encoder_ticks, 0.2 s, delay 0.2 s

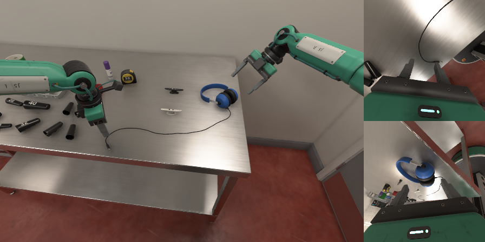R joints 89 36 -94 57 -53 79 -119, 745 -237 958, -8 57 -81, -73 -59 -34, 88. L joints 111 52 -124 111 -84 69 168, 539 282 912, 0 -1 -100, -92 -40 0, 55. Torso joints 611. Camera 135 1 1400, 67 1 -74, 1 -100 0
3055,2457,979,2693,1443,2944,697,88,3308,2638,635,3314,1092,2830,3963,55,611

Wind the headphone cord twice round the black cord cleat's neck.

3047,2452,980,2686,1441,2937,693,88,3298,2632,634,3305,1089,2824,3963,28,611
